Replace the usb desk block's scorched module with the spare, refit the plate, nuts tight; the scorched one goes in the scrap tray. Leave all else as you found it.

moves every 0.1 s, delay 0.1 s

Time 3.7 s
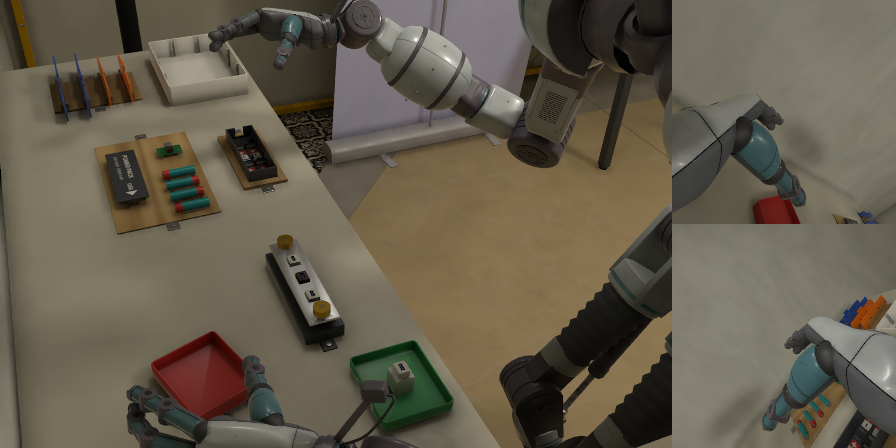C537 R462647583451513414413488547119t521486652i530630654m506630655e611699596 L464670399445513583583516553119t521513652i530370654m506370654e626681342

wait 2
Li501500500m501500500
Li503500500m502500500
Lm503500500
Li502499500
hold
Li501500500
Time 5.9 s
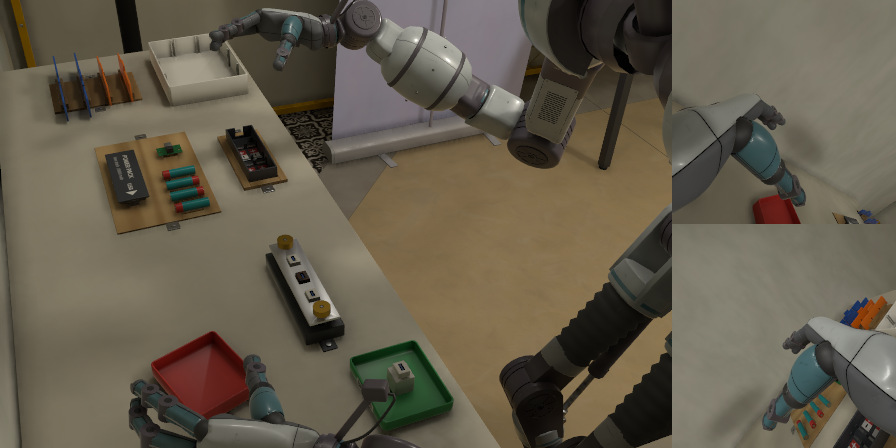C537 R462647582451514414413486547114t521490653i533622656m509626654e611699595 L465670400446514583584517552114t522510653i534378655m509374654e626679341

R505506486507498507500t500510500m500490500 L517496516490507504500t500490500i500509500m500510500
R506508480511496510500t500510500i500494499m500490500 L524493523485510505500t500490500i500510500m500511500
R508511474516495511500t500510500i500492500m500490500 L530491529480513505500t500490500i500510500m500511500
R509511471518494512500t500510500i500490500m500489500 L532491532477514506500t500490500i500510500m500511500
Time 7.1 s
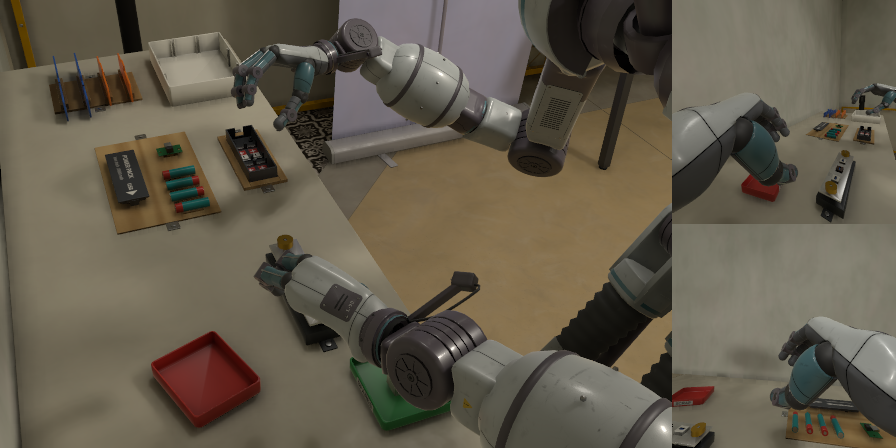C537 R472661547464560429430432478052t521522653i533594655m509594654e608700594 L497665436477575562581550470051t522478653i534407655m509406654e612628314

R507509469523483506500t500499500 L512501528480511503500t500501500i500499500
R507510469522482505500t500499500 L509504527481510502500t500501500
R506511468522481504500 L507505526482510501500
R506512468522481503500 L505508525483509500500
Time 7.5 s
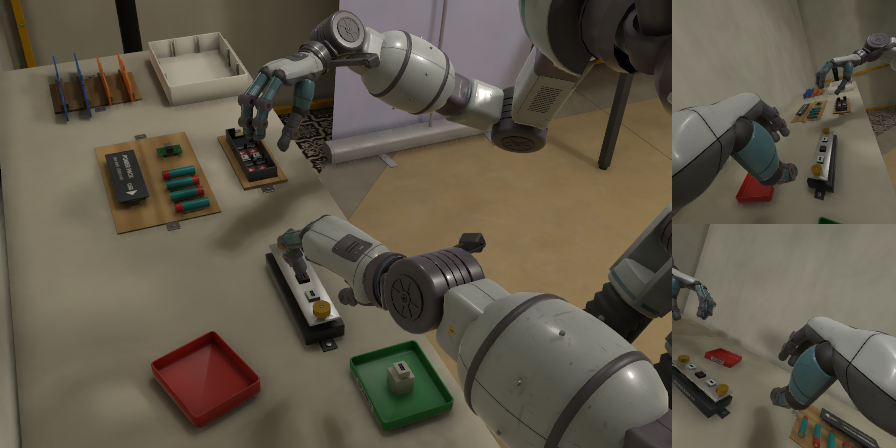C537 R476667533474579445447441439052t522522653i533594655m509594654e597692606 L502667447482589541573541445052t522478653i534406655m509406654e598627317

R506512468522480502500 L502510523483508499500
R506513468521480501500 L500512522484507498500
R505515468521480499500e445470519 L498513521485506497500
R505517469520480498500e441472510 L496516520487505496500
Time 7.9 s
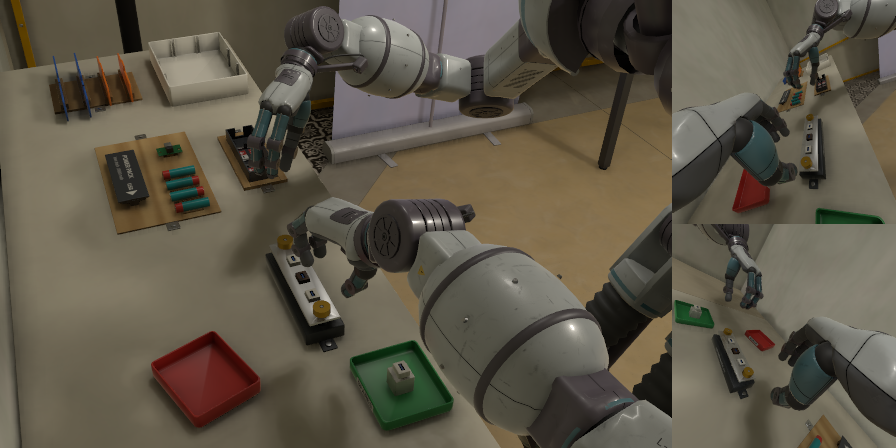C537 R479674520486593467471465411052t522522653i533594655m509594654e577679617 L502673456487597520567523429052t522478653i534406655m509406654e579628324

R504517471519480497500e442475502 L495517518488504495500e459498521
R504516472517482496500e446488487 L494518516489503494500e462497522
R504515476515485495500e453498478 L493517514491502495500e468499520
R504514479512487496500 L494516511494502495500
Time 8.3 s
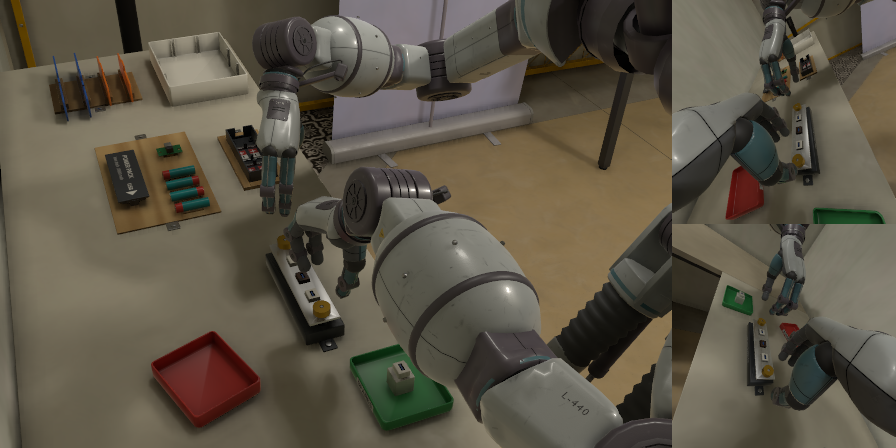C537 R482682509496600491496491401052t522522653i533594655m509594654e554673613 L500681462496600504564506424052t522478653i534406655m509406654e563628333

R502509485508490497500 L495510507496501496500
R501505491505494498500 L497507504
R501502496 L499503503499500499500
hold
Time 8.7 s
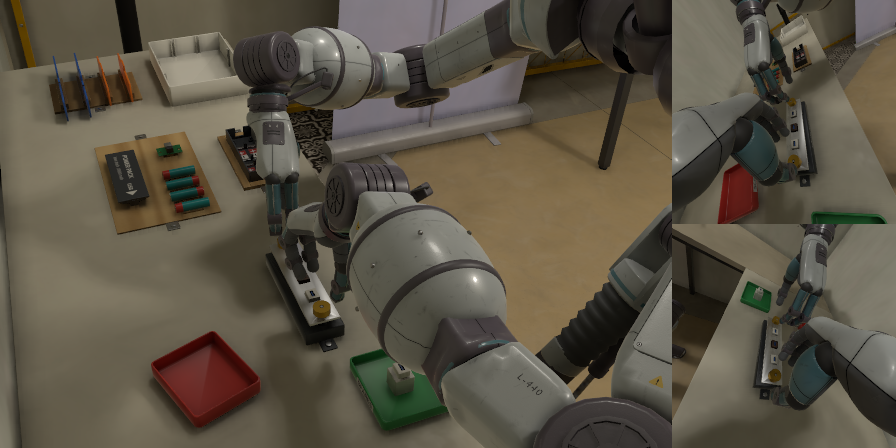C537 R483685505500600500506500400052t522522653i533594655m509594654e545673608 L499685464500600500564500423052t522478653i534406655m509406654e558628337

R500500500500500500500
hold
hold
R500501500 L500501500
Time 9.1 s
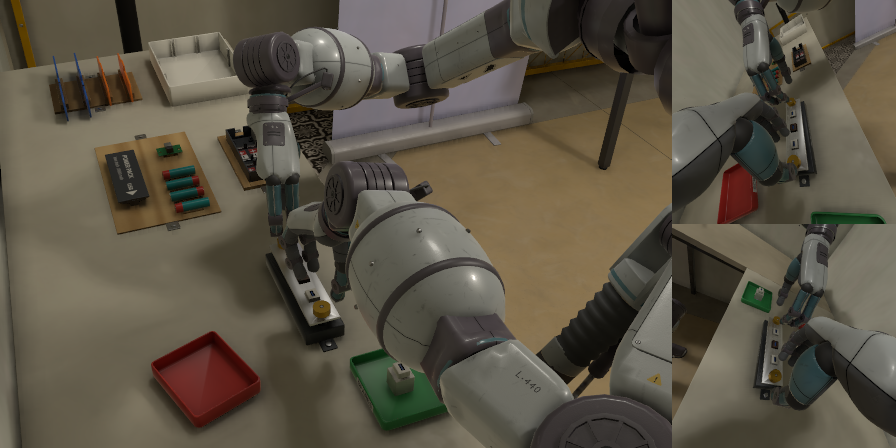C537 R483685505500600500506500400052t522522653i533594655m509594654e545673608 L499685464500600500564500423052t522478653i534406655m509406654e557628337

Re503496500 L500502500e502497501
R501501500e506491500 Le504492501
R500501500e508488500 L500500500e505488502
R501503500500500499500e509487499 Le506488503
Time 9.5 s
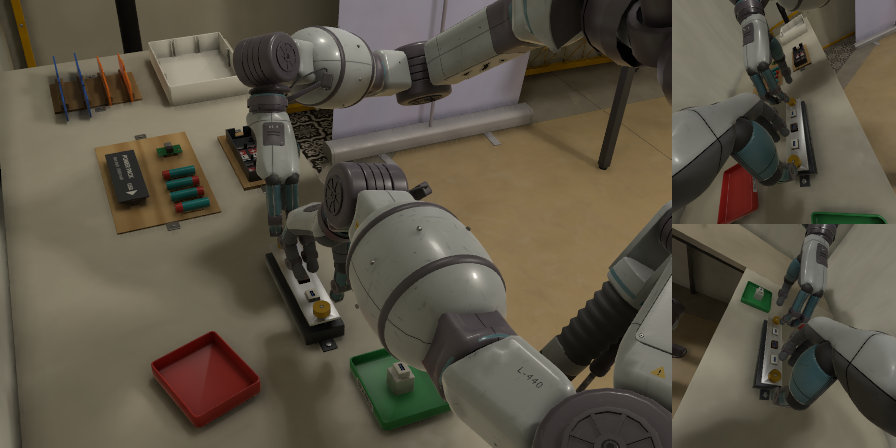C537 R482685505500600500506500400052t522522653i533594655m509594654e547670608 L499685464500600500564500423052t522478653i534406655m509406654e559625337

Re510485499 Le507487504
Re511483499 Le507484504
R501501501e510484498 Le507484505
R501500501e509485498 Le507485505
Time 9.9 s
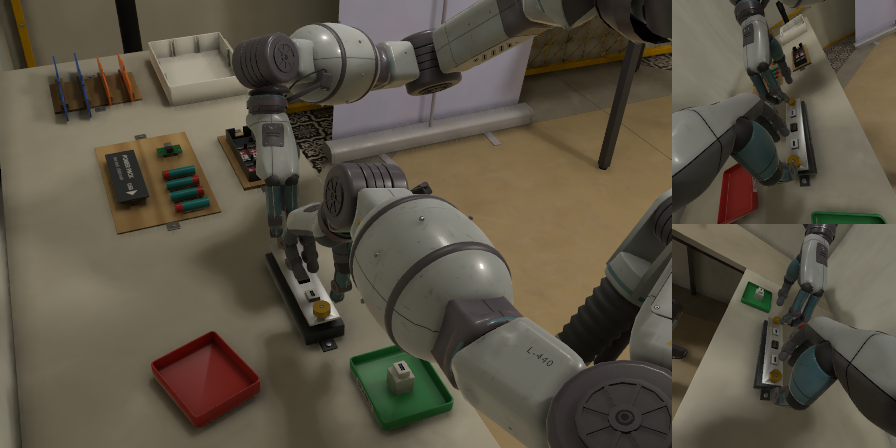C537 R483685505500600500506500400052t522522653i533594655m509594654e551663607 L498685464500600500563500423052t522478653i534406655m509406654e561618339

Re508487498 L501500500e506486504
R500499500e506489498 L500499500e505488503
R500499500e503493499 L499499500e503493502
Le502497501
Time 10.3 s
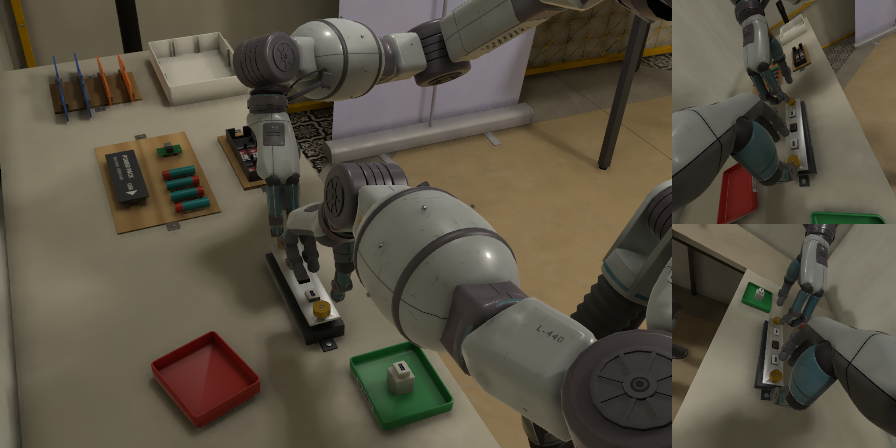C537 R483684505501600500506500400052t522522653i533594655m509594654e554658606 L498684464500600500564500423052t522478653i534406655m509406654e563613341

hold
L500499500
R500499500
hold
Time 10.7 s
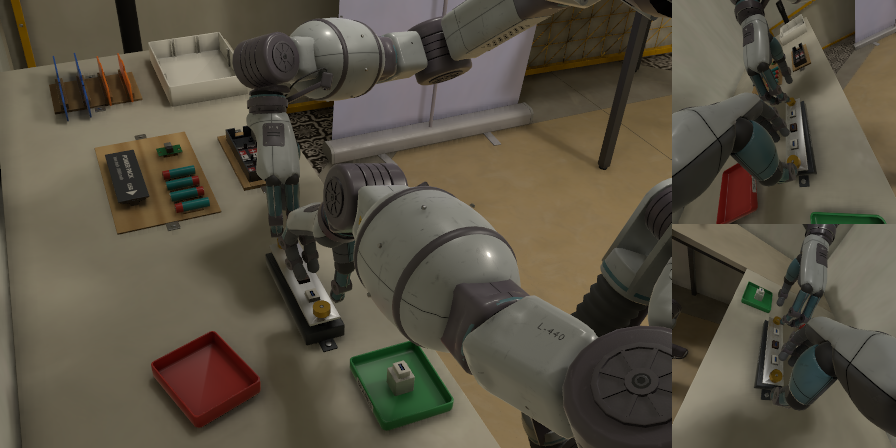C537 R483685505501600500506500400052t522522653i533594655m509594654e554658606 L499685464500600500564500423052t522478653i534406655m509406654e564614341

R500500500
R500506498 L500506499
R500513497 L500514498
R500517495 L499518497
R500516495500499501500 L499518497
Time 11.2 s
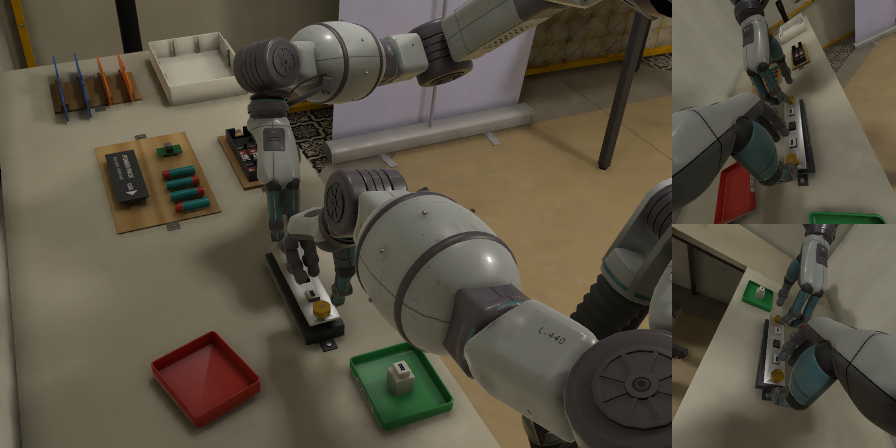C537 R483689504501600500506500400052t522522653i533594655m509594654e555659605 L499689464500600500563500423052t522478653i534406655m509406654e565616341

R500513496 L500515498
R500509497 L500510499
R500507498 L499507499
R501508499 L500507499
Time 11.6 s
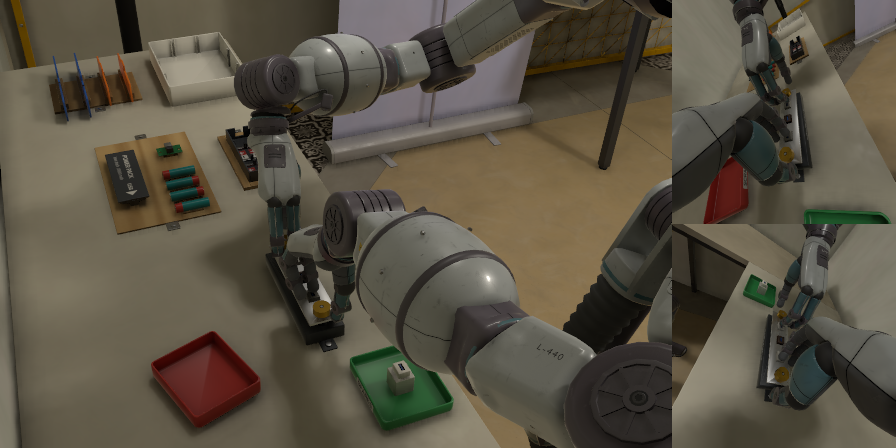C537 R483693502500600500507500400051t522522653i533593655m509594654e556661604 L498694463500600500563500423052t522478653i534406655m509406654e566619342

L500507499
R500508500
Ri501503500
Ri501504501
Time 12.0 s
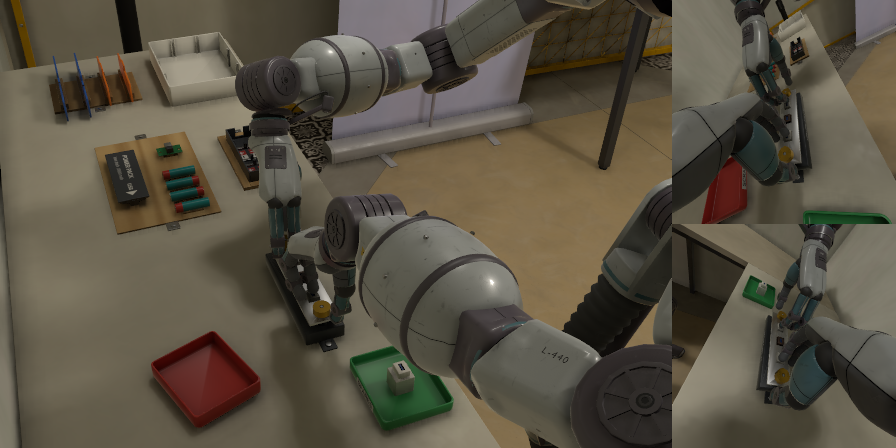C537 R483694502500600498507498400050t522522653i533591654m509594654e556661604 L498695463499600502564502423051t522478653i533406654m509406654e566619342

Rt500501500i501502501m500499500 Lt500499501i500500501m500501500
R500502501502502500500t500505500i501498501m500495500 L500502498498503499500t500496500i500504500m500505500
R499498501502507500500i501497501 L500498498498507499500t500495500e491486499
R499497501502516500500i500496500m500495500 L499498499498516500500t500495500m500505500
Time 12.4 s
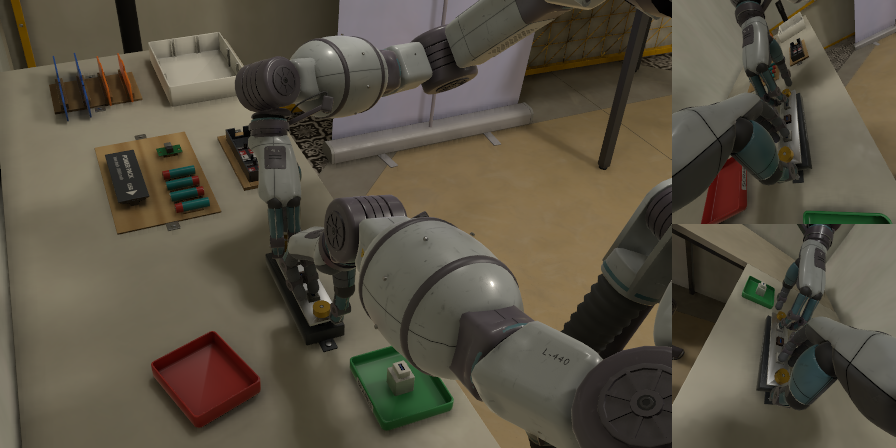C537 R483694502501600498504498400046t522524653i534591654m509591654e557662604 L499695463500600502561502421047t522476653i533407654m509409654e565617341

R499498501502525501500t500503500i500495500m500495500 L499498500498526500500t500496500i500504500m500505500
R500498501501531501500t500503500e526510502 L500498500499529500500t500496500i500504500e478468508
R501500500500534501500t500503500i500498500 L499498500500529500500i500504500
R501501500501536501500t499500500 L499499500500530499500t500495499i500501500m500503499
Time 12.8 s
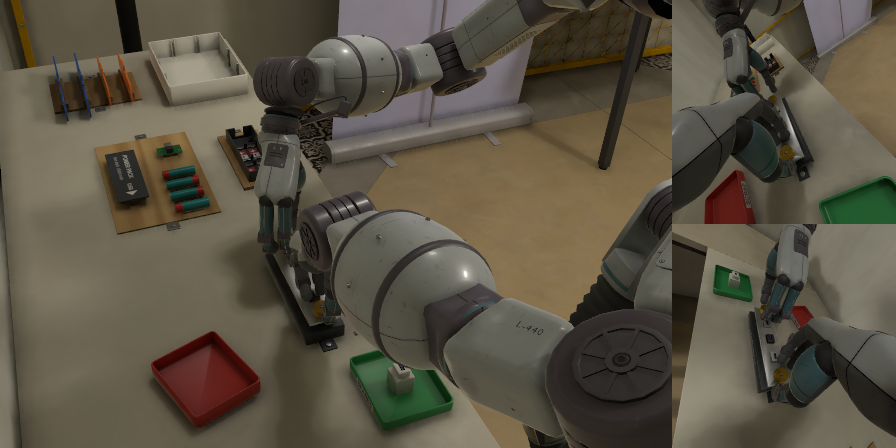C537 R483693502501600500466500406037t522528653i534585655m509585654e566666605 L498694462499600500529500404037t522470653i533413654m509414654e558606343

R501501499501540501500t500510498i499494499m500495498e530527481 L500501499499533499500t501481495i499508498m500509497
R500502499500543501500t500501500i499500500m501500500 L500502500500536499500t499500500i500499500m501500500
R500503500500545501500t500503500i500499500m500499500 L500502501500538499500t499506501i501499501m500496501
R500503500501547501500t500497501i501503500m500503501 L500503502500539499500t498509502e476507529
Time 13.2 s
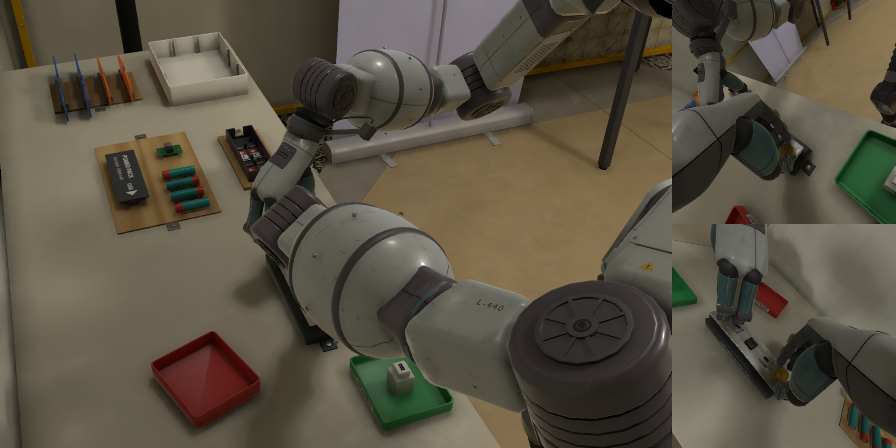C537 R483693502501600499418500443030t522533652i533583654m509583654e579679594 L498694462499600500479500402027t522464652i533416654m509418653e551610351

R501503500502543501500 L500503502499537499500
R501502499502535501500t500499500i500499500m500499500 L499503501499533499500t500500501i500501500m500500501
R501502499501521500500t500504500i500495500m500495500 L500503501499521499500t500495500i500504500m500503501
R500501499501508500500t500507500i500492500m500491500 Lt500493500i500508500m500508500
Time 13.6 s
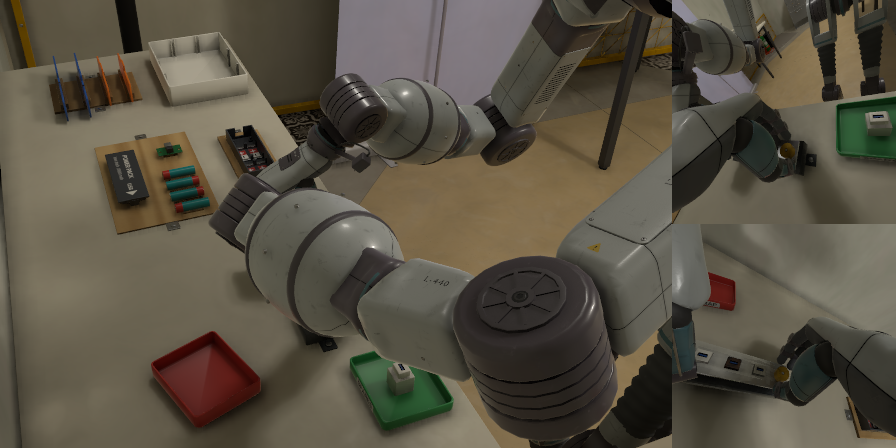C537 R483694502500600499400500497032t521531653i534584654m509584654e585689575 L498696462500600501433500425034t521470654i534415655m509415654e543611361

R500500500t500509500i500496500m500495500 Lt500494500i500505500m500505500
Rt500503500i500496500m500495500 L501500500500500500500t500495500i500506500m500505500
Rt500505499m500497499 Lt501493498i499504499m500503499
Rt502524491i498487496m499488494 Lt503473491i498513496m499512495
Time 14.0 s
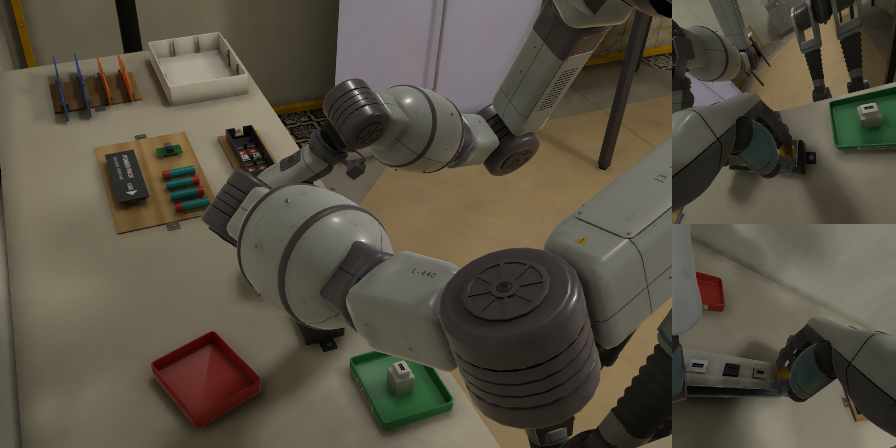C537 R483694502500600500400500500020t522537653i534578655m509577655e585689574 L498695462500600500431500427021t521464654i534422655m509423655e542611362

Rt505542480i496479491m499479489 Lt506456480i496521491m499519490
Rt507548475i496476490m498477488 Lt507451475i496525489m499519490
Rt507548475i496475489m498476488 Lt508451475i496527489m499519490
Ri496475490m500478489 Lt508452476
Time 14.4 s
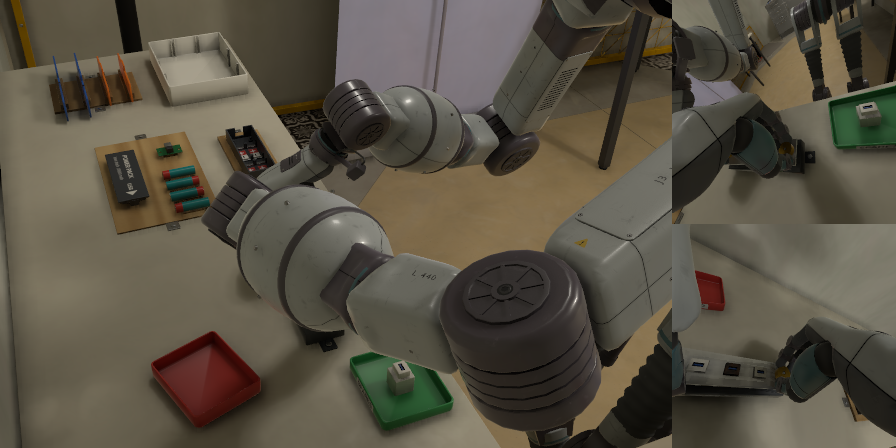C537 R483695502500600500400500500012t522541652i534575654m505572652e585689574 L498696462500600500431500427015t521460652i534423654m509428652e542611362

Rt506544478i495477490m504483492 Lt507456478i496524490m499518491
Rt504540481i495479492m504485493 Lt506461483i495520493m499515493
Rt502536484i495482493m501487493 Lt505467486i495516494m499512494
R499500500500497500500t501530488i496485494m501490495 L501500502500498500500t504473490i496513495m499509496
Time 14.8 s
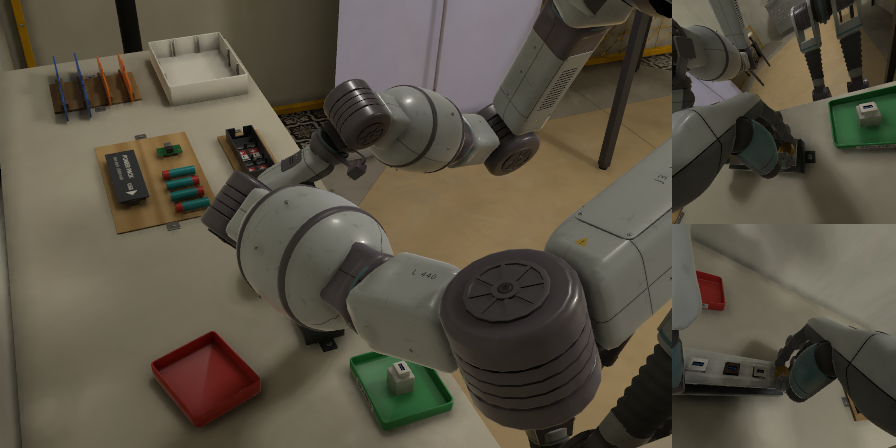C537 R483695502500600500400500500012t523541652i535575654m507572653e585689574 L498696462500600500431500427014t521460652i535424654m509427653e542611362

R499500499500493500500t500523492i496488496m501492497 L501500502500493500500t503480494i497511497m500506498e502497495
R498500499500485500500t499517495i496491497m501495498 L501500502500485500500t503483495i497509497m500504498
R498500500500476500500t498516495i497491497 L501500501500477500500t503483495
R499501500499464500500t499518494i497490497 L501500500501467500500t503481495e522498474
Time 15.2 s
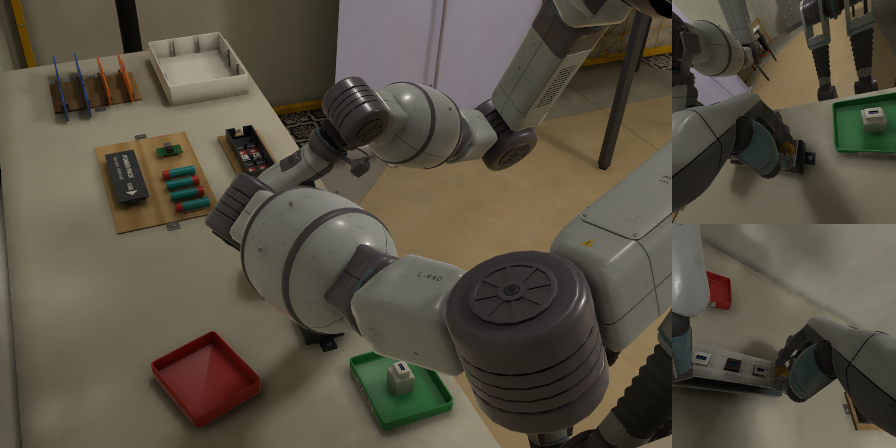C537 R483694502500600501401500483014t523539653i534576654m508573654e583685583 L498696462500600499444499417016t521462653i534424654m509427653e546611357

R499501500499455499500t500524492i497488496m501492497 L501500500501458500500t504475491i498513495m500507497
R499500500499460499500t502531487i497484494m500488494 L501500501501459500500t505467487i497517494m500511495
R499500500498470499500t502535485i497482493m500485493 L501500501501465500500t505466486e517489479
R499500500498477500500 L501500501501468501500t506464486i496517494m499512495
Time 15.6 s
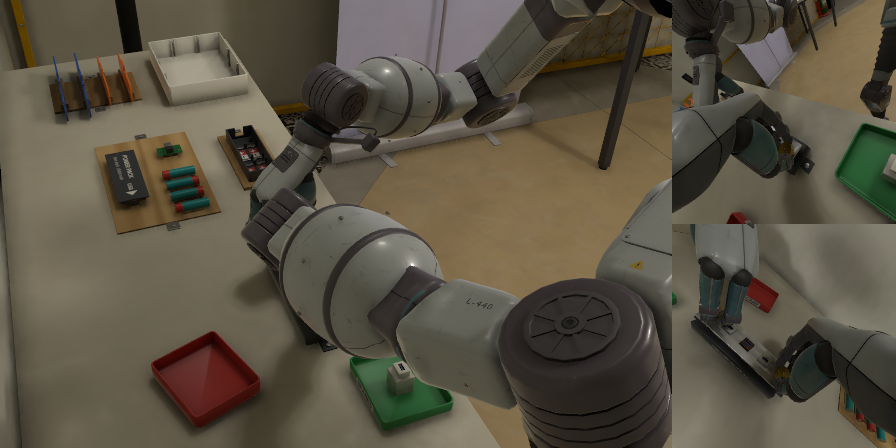C537 R483695502500600501426501433014t522540652i534575654m508574653e574672601 L498696462501600499497499400015t521461653i534425654m509428652e554607347

R499500500499486500500t503536484i496482493 L501500501501469501500t505465486e519509486
Rt502535485i496483493 L501500501501469501500t505466487i497517494m499511495e528533488
Rt502532487i496483494m500487494 L501500501501469500500t505469489i498515495m500509496e527538492
Rt501530488i497484494m500488495 L501501501501467500500t505472490i498514495m500508496
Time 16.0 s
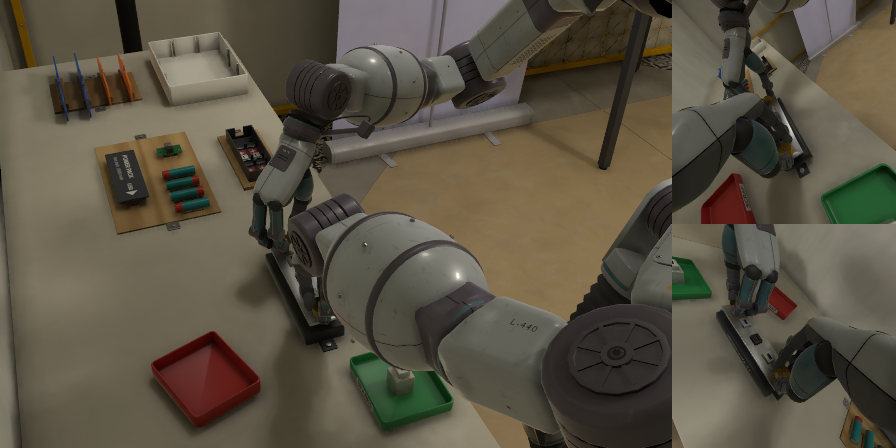C537 R483695502500600500438500421014t522540652i534575654m508574653e572669604 L498696461501600499542499409015t521461653i534424654m508428653e564616342

Rt501529489i497485495m500489495 L500501502500466501500t504474491i497513496m500508497
Rt501526490i497486495m500490496 L500500502500464501500t504477492i497512496m500507497
Rt500525491i497487495 L500501502500459501500i497511496m500506497
Rt500524491m501491496 L500501502500456501500t504478493e507542521
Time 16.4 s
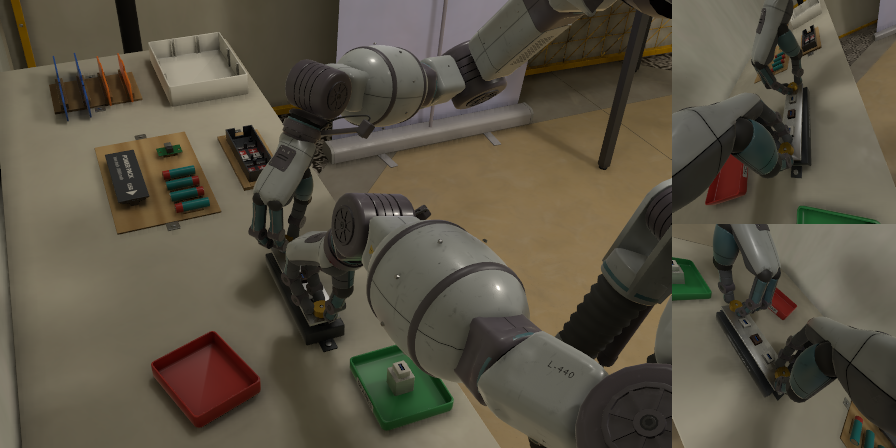C537 R483694502500600500438500421014t522540652i534575654m508574654e572669604 L499696461501600500582499443015t520461653i534424654m508427653e571631344

L500501502500459501500t505476492i498512496m500507497
R499500499499499500500t500516495i498492497m500494497 L499500502499468502500t503484495i498508497m500505498
R499499499497499502500t500504499i499498499m499498499 L498500502499483504500t501496499i500502500m500501500
R499498498495500504500t501500500i500501500m499500500 L497499502500495507500t500501500i500499500m500499500e501506504
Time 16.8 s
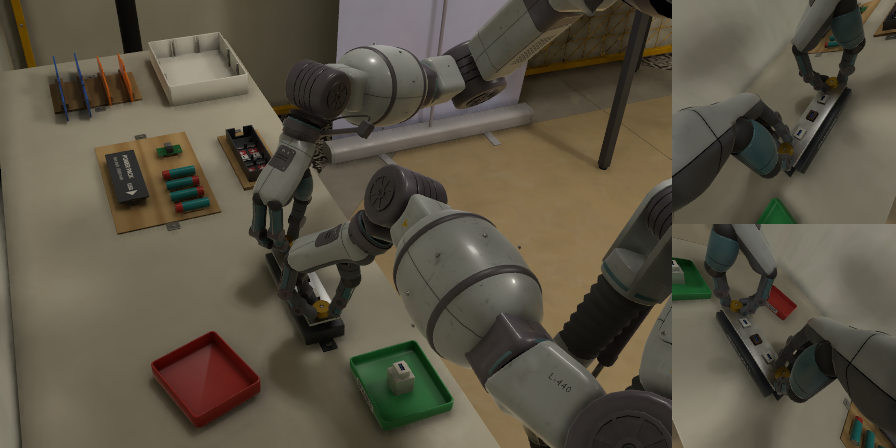C537 R483694502500600499439499421015t521539652i534575654m508574653e573669604 L499695462499600501600501492016t520462653i534424654m508427652e572643352

R497497497494500504500t500500499m500501500 L496496501500499508500
R494496496495500504500t500501499i500501500m500502500 L493496503500500506500t501498500i500498500m500499500
R488497498t500503499i500502500 L491498509500500504500t502497499i500498500m500498500
R483499498t500503499i500504500m500504500e493503492 L488499513t502497499i500496500m500496500
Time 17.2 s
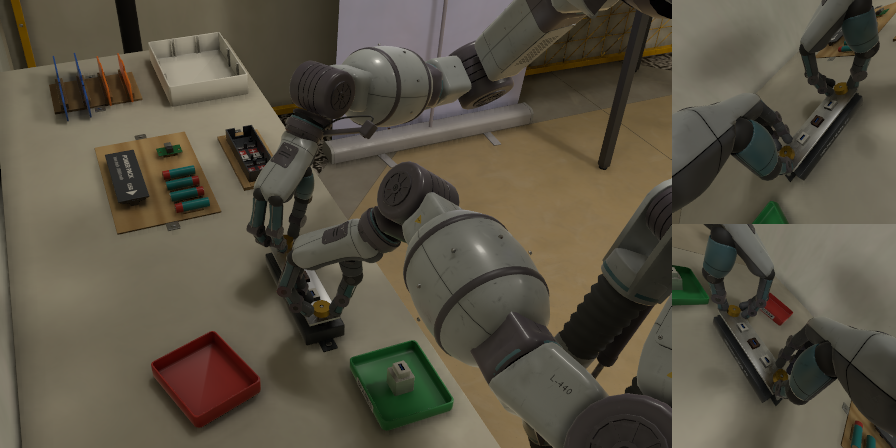C537 R481693501494600492439490421025t522530653i534576654m507575653e575670605 L497694463490600501599510494026t517471654i534423654m508426653e572644353

R482500495t499503499i500507501m501508501 L484500511t504496498i500493500m500492501
R484501489t500506499 L480500505t504494498m501492501
R490501483m501505501 L480500496t501492498m501494501
R498500480t503507499i500502500 L483499489t499493499
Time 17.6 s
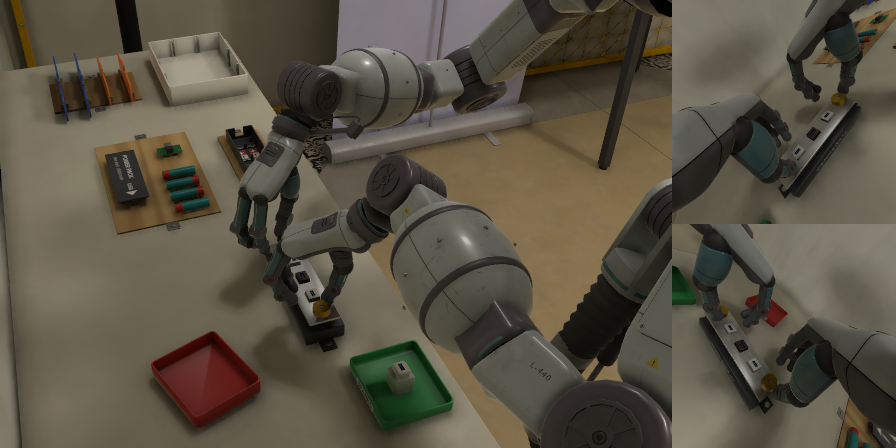C537 R474693499494600492439490421034t518528653i534583655m508583654e570671600 L491694467490599501599510494034t524471653i534416654m509417654e568645357

R509500482 L491499483e503491489
R516500487t505503500 L499500480t496498500m500499501
R520500495t505499501 L508500483t496501500
R519500504t505496502 L514500489t496503501
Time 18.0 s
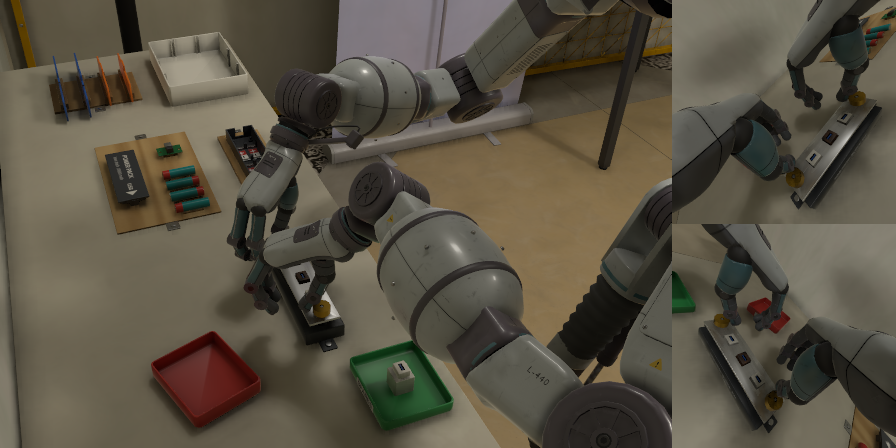C537 R478693492494599492439490421026t520538652i534585655m509584655e571674597 L488694460489599501599511494027t523463652i534416654m509415654e571642352

R514501512t503494502 L517500496t498505501
R507501517t501490502 L517500504t499507502
R499500518t498490502 L513501511t501509502
R491500516t495489501 L508501517t504509502e493505509
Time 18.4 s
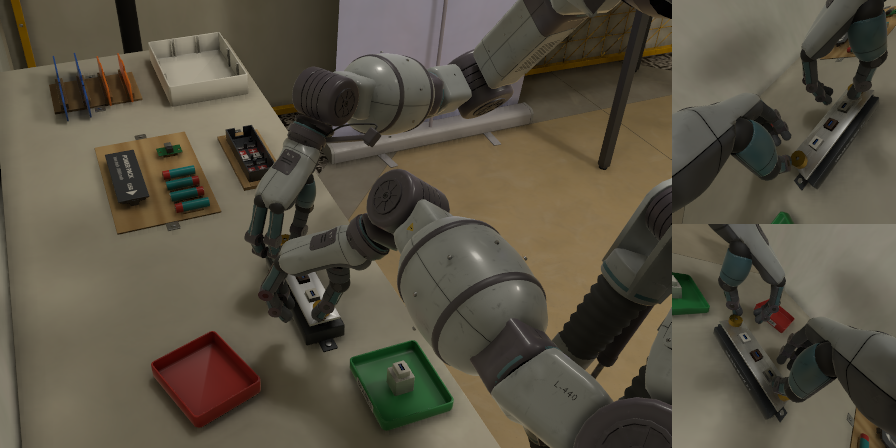C537 R483693497494599492439490421027t529536653i534585655m509584655e576671603 L494694458489599501599511494028t516464652i534416654m509415655e574643350

R486501512t492492501 L501501519t508507502
R482502507t490497500 L493501518t510502501
R482501499t491502499 L486500513t508497500
R485500491t494506499 L483500506t505494500
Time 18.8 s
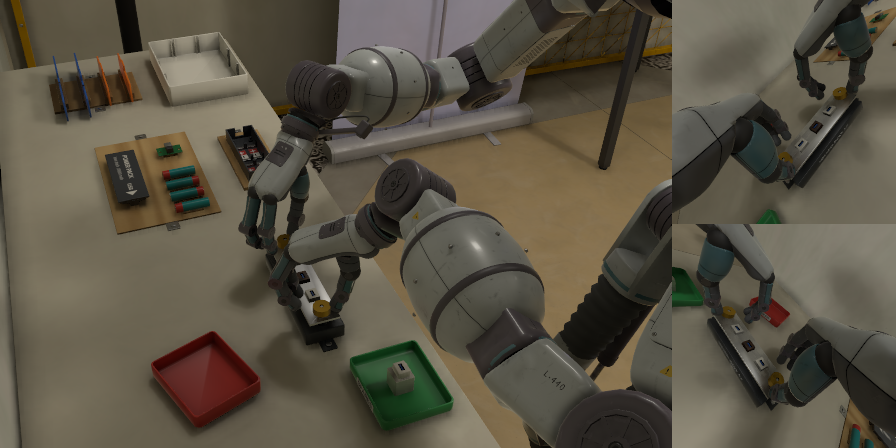C537 R477693501494599492439490422041t521523654i534585655m509584655e572670603 L495694466489599501599511494041t522477654i534416654m509415655e569645356

R492500484t498506499 L482499497t501493499
R499500481t501506499 L485499490t499494499e497492496
R508500483t503505500 L491499484t496495499
R515500488t506504500 L499500481t494497499
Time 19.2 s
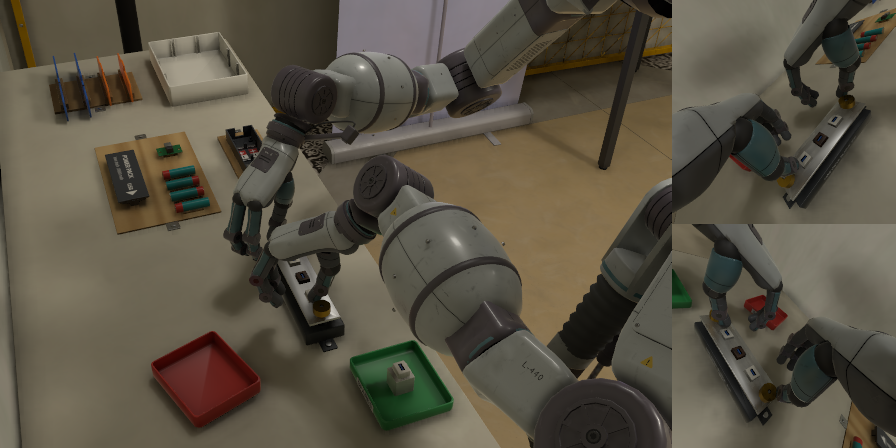C537 R474693495494599492439490421033t514530652i534585655m509584655e569672598 L487694465489599501599511494033t528468653i534416654m509415655e568643355

R520500496t509501501 L508501482t492500500
R520500504t509496501e517502506 L515500488t493503500
R515501512t507492502 L518501496t494506501
R508502517t504488503 L518501504t497508501
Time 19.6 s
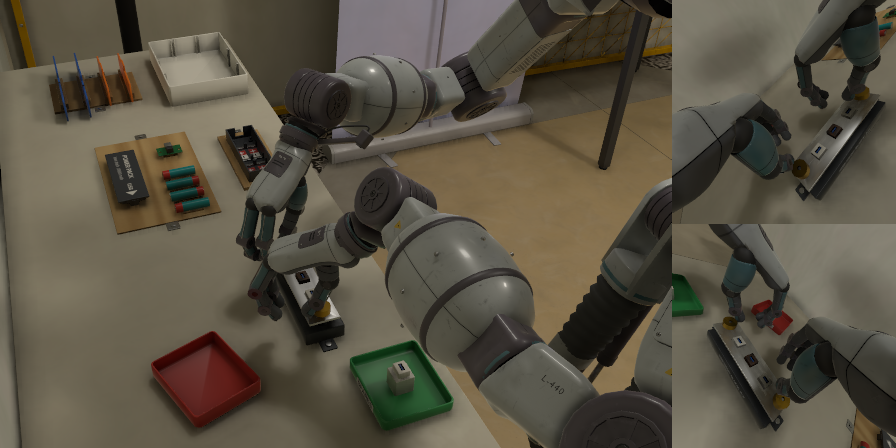C537 R481692493493599492439489421022t522542651i534585655m509584655e574673600 L491694458489599501599511494026t520462652i534416654m509415655e573642350

R500503519t501486503 L514501511t500509502
R494501516t496487502 L508500514t503509502
R494501509t493491501 L503501511t507506502
R496501504t492497500 Lt508501501
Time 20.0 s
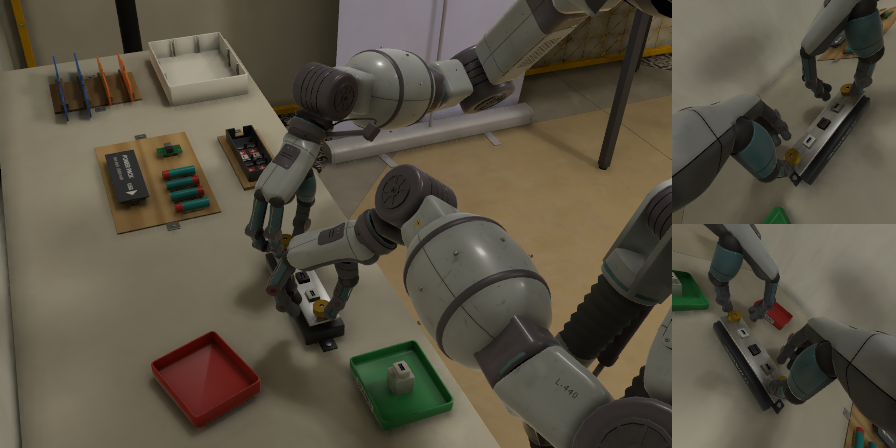C537 R482692500494599492439490422038t527526654i534585655m509584655e576670604 L496694461489599501599511494038t514473653i534416654m509415655e573644352

Rt494501499 Lt508497500
Rt496502499 Lt507495500
Rt498504499 Lt506493499
Rt499505499 Lt505492499
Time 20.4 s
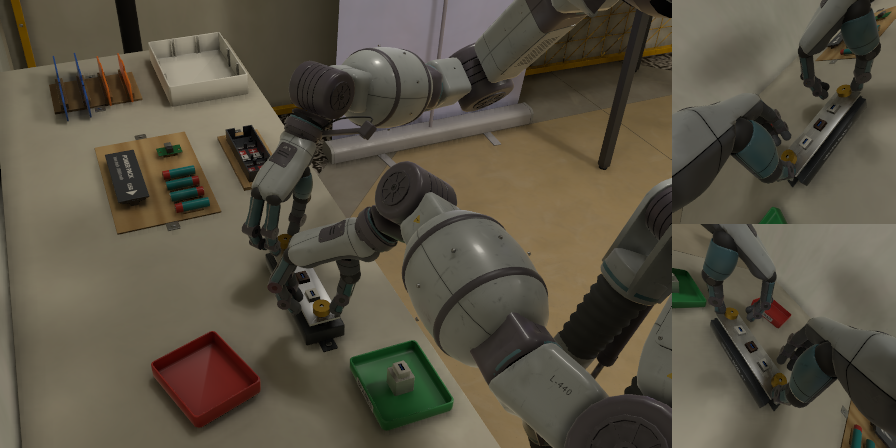C537 R481693500494599492439490422039t520525654i534585655m509584655e576670604 L496694462489599501599511494040t521476654i534416654m509415655e573644352

Rt500506499 Lt503491499
Rt500506500 L499500501t502490499
Rt501507500 Lt502489498
Rt501508499 Lt502489498
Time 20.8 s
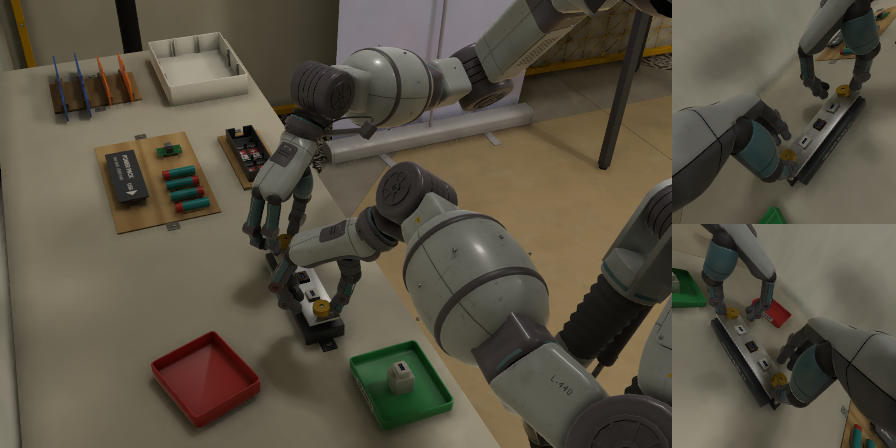C537 R481693500494599492439490422037t520527654i534585655m509584655e576670604 L496694462489599501599511494038t523474654i534416654m509415655e573644352

R498501500t501508499 Lt501488498
R493501501t501509499 L496500506t501488498e492499504
R487501502t501509499 L493500512t501487498
R483501498t501510498 L487499513
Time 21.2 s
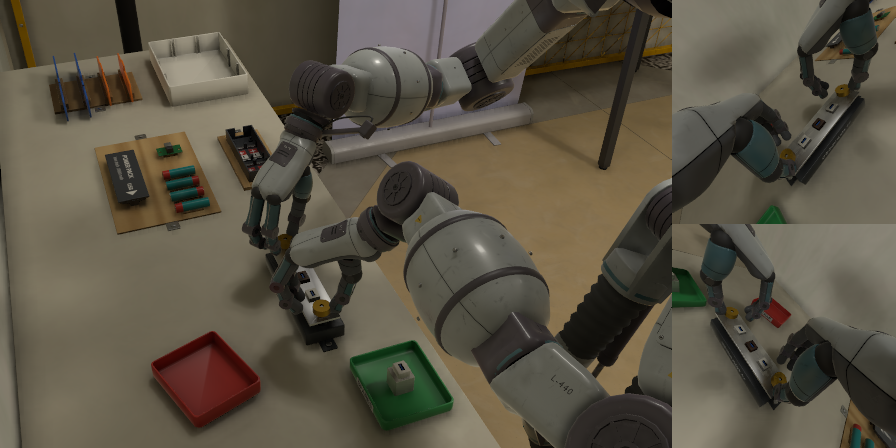C537 R480693501494600492439490421037t521527654i534585655m509584655e574670604 L496694464489599501599511494037t522473654i534416654m509415655e571645354

R483500492t501511498 L482499508t500487497
R489501485t503511498 L480500499
R496500480 L483500491t497498499
R506500481t504505499 L491499486t498507502
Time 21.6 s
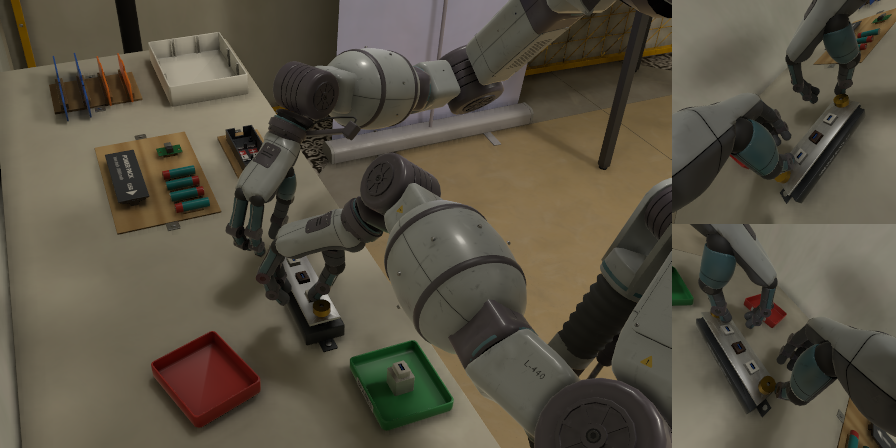C537 R474693498494600492439490421028t519536652i534585655m509584655e569672599 L489694466490599500599510494024t523460651i534416654m509415655e567644356

R514499485t502499500 L498499483t498509502e507492487
R517500495t500494501 L505500484e510492486
R517500503t499493502 L512500488t498506501
R514500510t499492502 L517501494t498508501
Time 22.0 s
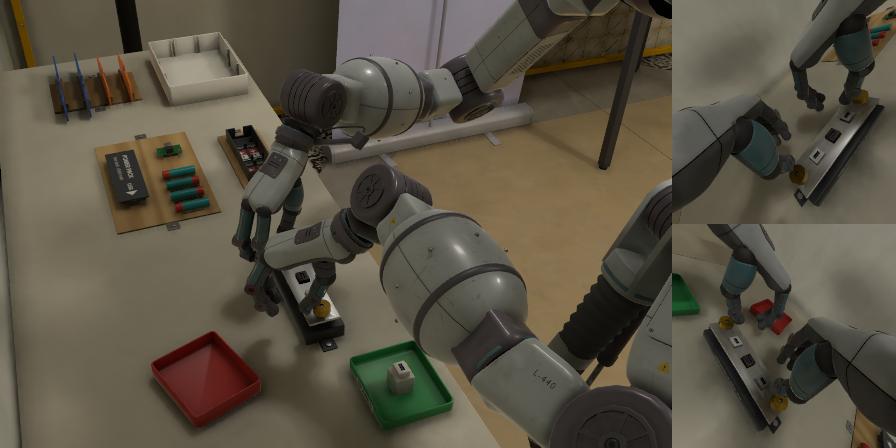C537 R479692493493599492439490421025t523539652i534585655m509584655e572673599 L488693459489599501599511494027t522463652i534416654m509415655e571641351

R509500515t498489502 L519501502t499509502
R501501518t496487502 L516501510t501510502
R493501518t494487502 L511501516t503509502
R486501515t492490501 L503501519t505505501
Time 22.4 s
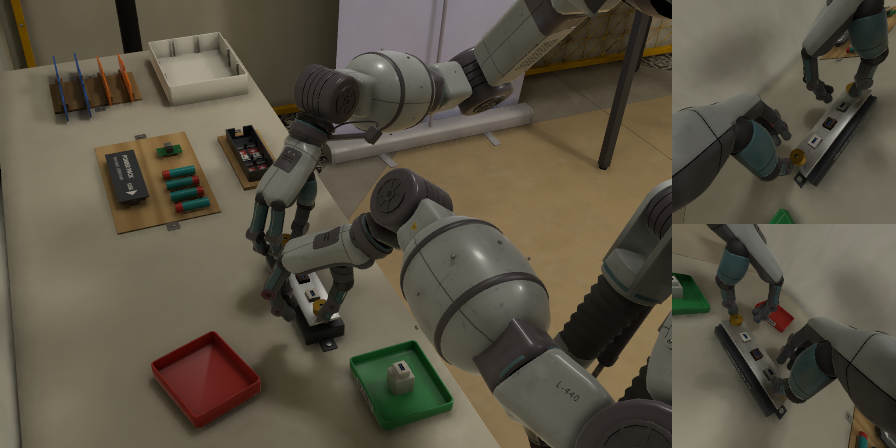C537 R483692497494599492439490422032t527532653i534585655m509584655e575670604 L495693459489599501599511494036t517472654i534416654m509415655e573643351

R482502509t492496500 L495501518t506500500
R482501500t494501499 L489500514t504496500e486501513
R485500492t500505499 L485500508t503493499
R491500486t503506499 L483499500t501491499
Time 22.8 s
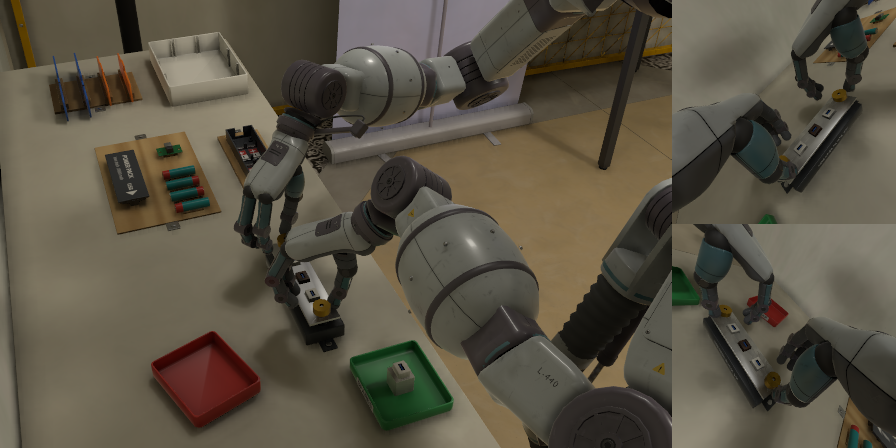C537 R476693500494599492439490422039t517525654i534585655m509584655e571670602 L493694466489599501599511494042t523478655i534416654m509415655e568645356

R497500483t504507500 L483499492t499490498
R505500483t506507500e500509487 L488499486t496491498
R513500484t508507500 L496500481t494494499
R520500492t510503500 L506500481t494498500
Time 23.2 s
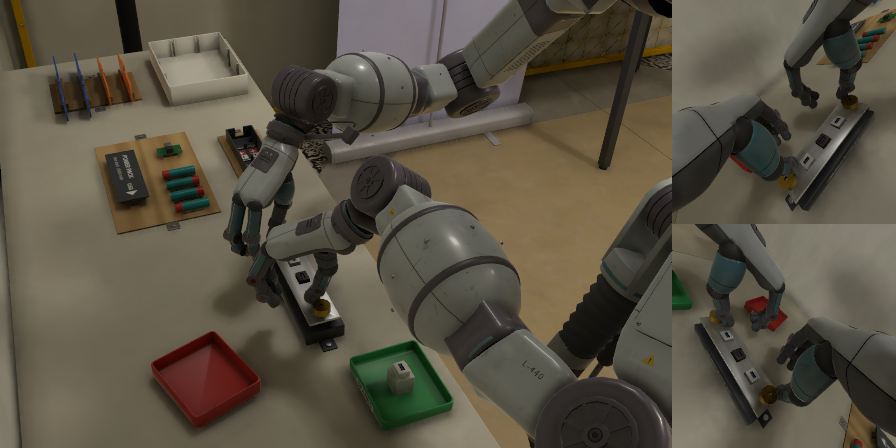C537 R475692494494599492439490421030t515534652i534585655m509584655e569673597 L487694463489599501599511494030t526465652i534416654m509415655e569643354

R521500501t509497501 L514500486t496501500e512495486
R516500511t505494501 L517500494t497504501
R509501516t502492502 L517500503t498507501
R501501517t498493501 L514501510t500507501
